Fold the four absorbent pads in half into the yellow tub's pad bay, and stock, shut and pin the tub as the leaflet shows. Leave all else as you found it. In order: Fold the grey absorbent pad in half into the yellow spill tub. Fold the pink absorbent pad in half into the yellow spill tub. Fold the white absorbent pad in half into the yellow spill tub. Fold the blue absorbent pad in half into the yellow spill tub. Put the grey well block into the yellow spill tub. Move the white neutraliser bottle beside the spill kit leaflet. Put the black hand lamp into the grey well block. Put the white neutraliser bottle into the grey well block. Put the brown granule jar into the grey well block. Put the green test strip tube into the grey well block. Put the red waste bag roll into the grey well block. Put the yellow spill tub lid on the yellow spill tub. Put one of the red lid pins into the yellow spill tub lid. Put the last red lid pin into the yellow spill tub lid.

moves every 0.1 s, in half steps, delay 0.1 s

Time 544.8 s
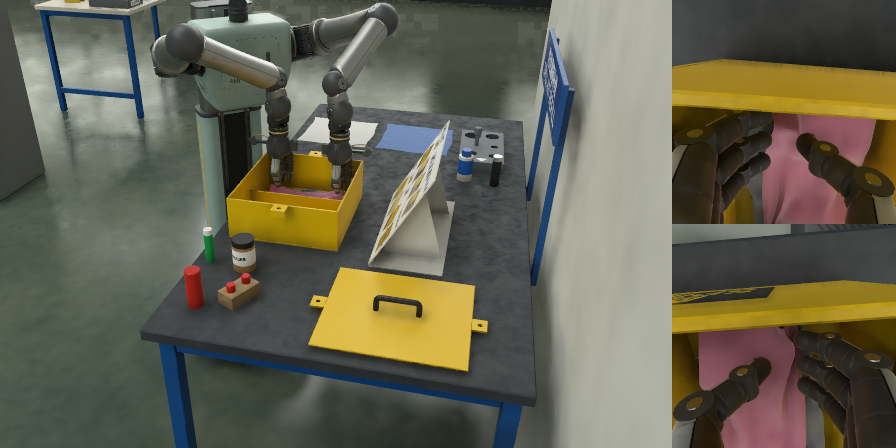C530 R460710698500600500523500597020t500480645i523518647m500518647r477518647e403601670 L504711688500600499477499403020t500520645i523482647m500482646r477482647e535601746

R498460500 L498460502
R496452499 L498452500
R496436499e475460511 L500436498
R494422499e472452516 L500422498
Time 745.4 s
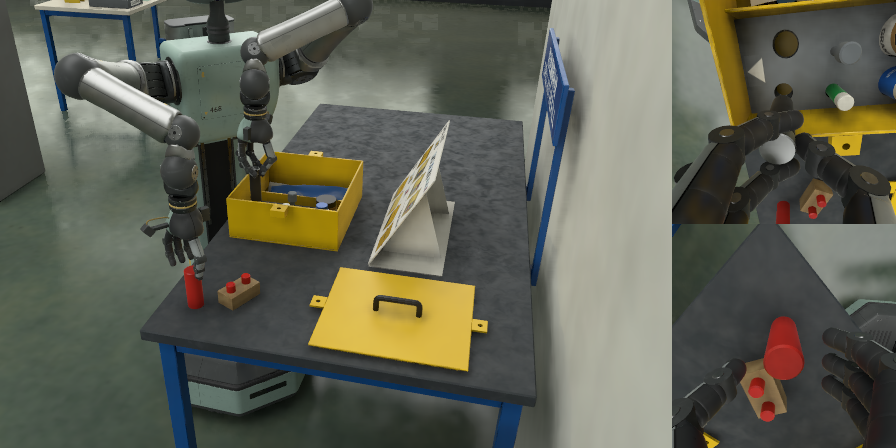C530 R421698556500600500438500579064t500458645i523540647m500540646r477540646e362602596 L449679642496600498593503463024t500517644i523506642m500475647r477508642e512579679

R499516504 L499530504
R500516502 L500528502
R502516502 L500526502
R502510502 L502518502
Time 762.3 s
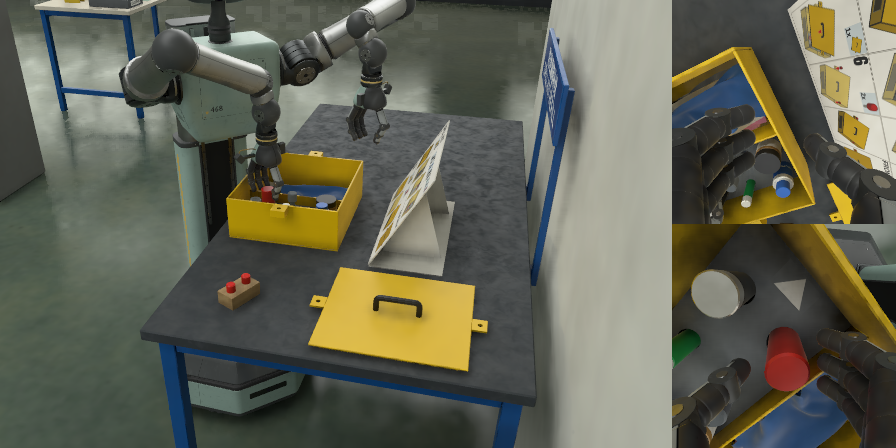C530 R455700659498600503438497579056t500462645i523536647m500536647r477536646e411592611 L525667676499600499576500435041t500526645i523467646m500468647r477467647e547588747

R497450497e474466506
R496450483500506500500
R496450462500514500500
R495454441498524500500
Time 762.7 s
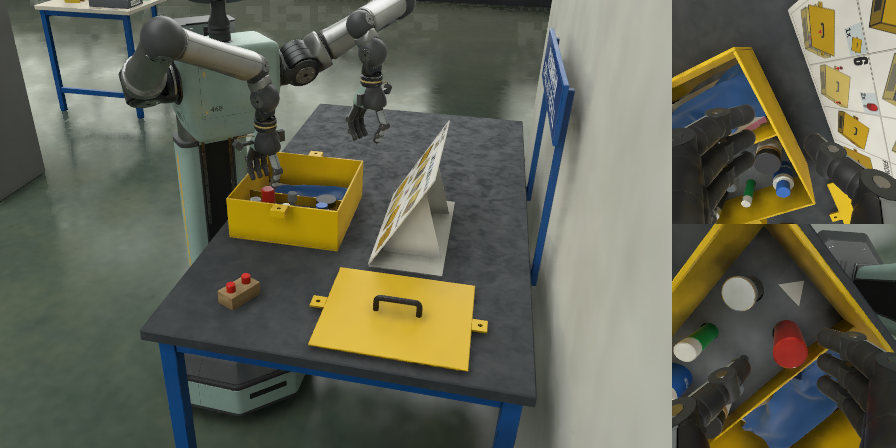C530 R455689656498600503441497581056t500462645i523536647m500536647r477536646e405586612 L525667676499600499576500435041t500526645i523467646m500468647r477467647e547588747

R492464426498528500500
R490470418498532500500
R492472416498534500500
R493478414498534500500e459496493
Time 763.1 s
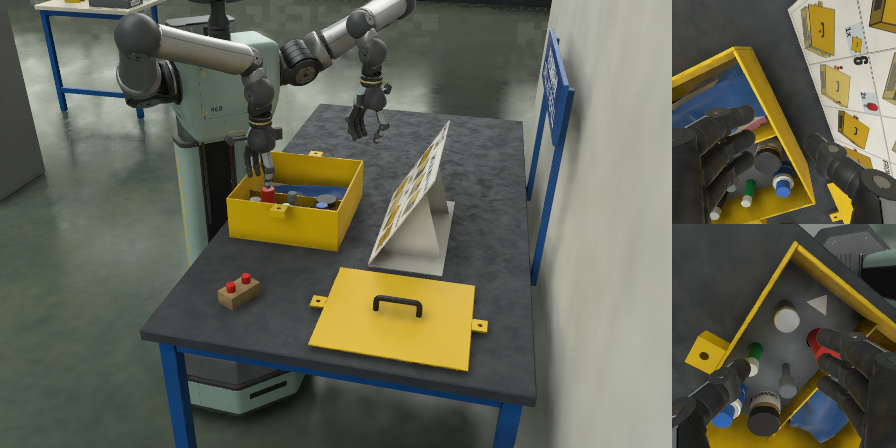C530 R454682640499600502460498592056t500462645i523536647m500536647r477536646e392583608 L525667675499600499576500435041t500526645i523467646m500468647r477467647e547588747

R494488419498532500500
R494494417496534501500
R496500419498534502500
R498506420498534500500
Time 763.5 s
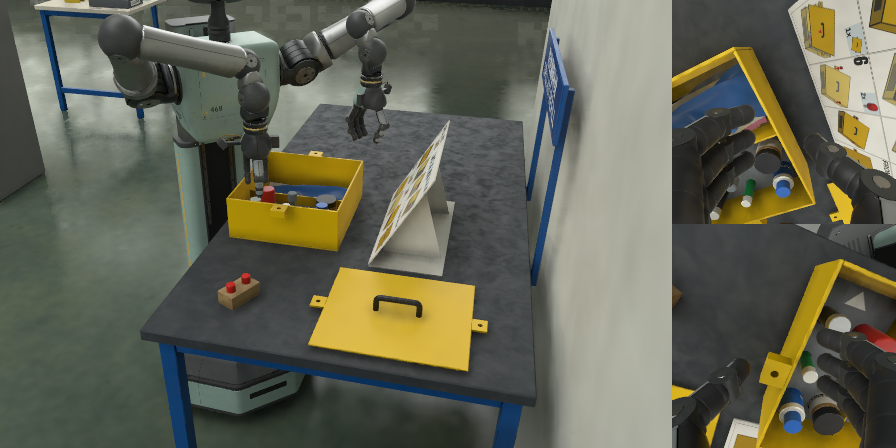C530 R453679621499600501484499599056t500462645i523536647m500536647r477536646e384583606 L525667676499600499576500435041t500526645i523467646m500468647r477467647e547589747

R498512420498534500500
R497516423498532500500
R497516423498532500500e500516490
R497518421498534500500e504516491
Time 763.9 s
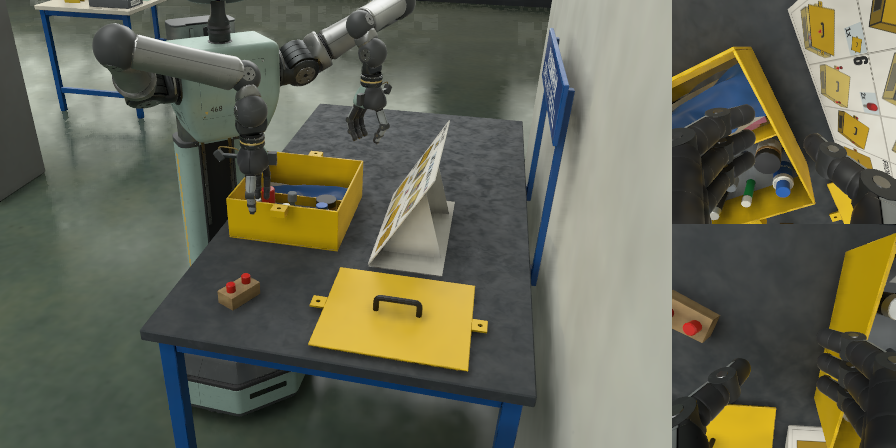C530 R453682604499600501509499600056t500462645i523536647m500536647r477536646e382588603 L525667675499600499576500435041t500526645i523467646m500468647r477467647e547589747

R497518421498534500500
R499518424498534500500
R499518424498534500500
R499518424498532500500
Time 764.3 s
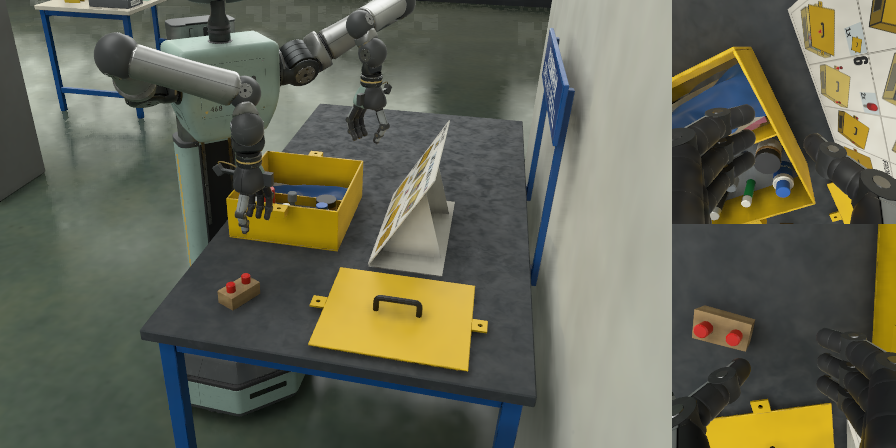C530 R453686587500600501534499594056t500462645i523536647m500536647r477536646e383592601 L525667675499600499576500435041t500526645i523467646m500468647r477467647e547588747

R497518421498532500500
R499518424498532500500
R499518424498534502500
R499518424500534502500
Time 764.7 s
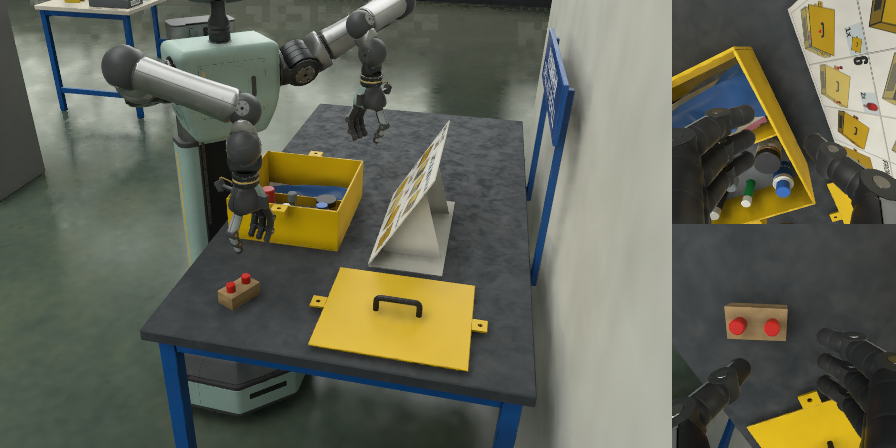C530 R453691569500600501556499583056t500462645i523536647m500536647r477536646e386598599 L525667676499600499576500435041t500526645i523467646m500468647r477467647e547588747

R498516428498530500500
R497514440498526500500
R499508459498518500500
R499502479498510500500
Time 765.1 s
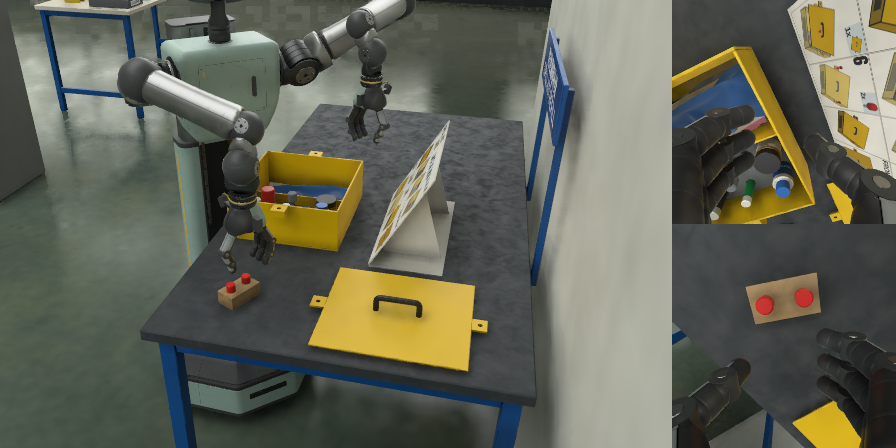C530 R453694555499600501573500568056t500462645i523536647m500536647r477536646e394604598 L525667675499600499576500435041t500526645i523467646m500468647r477467647e547588747

R497500493
hold
hold
hold
B501498503
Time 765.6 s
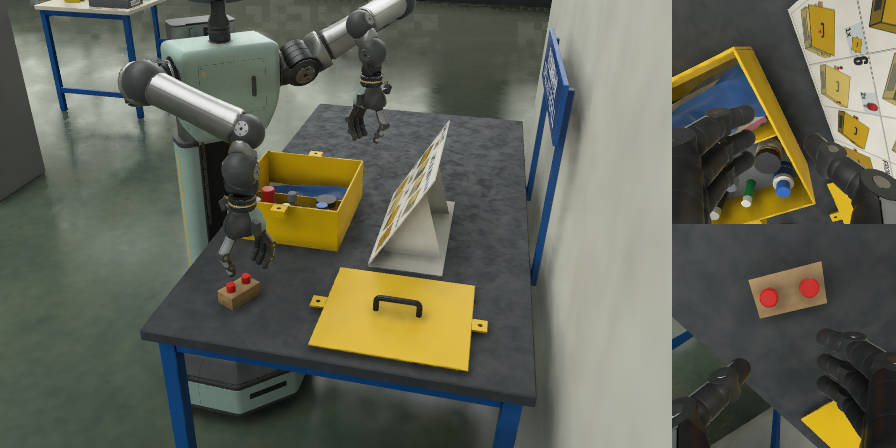C530 R453695553499600501575500566056t500462645i523536647m500536647r477536646e396606598 L525667676499600499576500435041t500526645i523467646m500468647r477467647e547589747

B505493512
B511487525
B517480538
B522474550
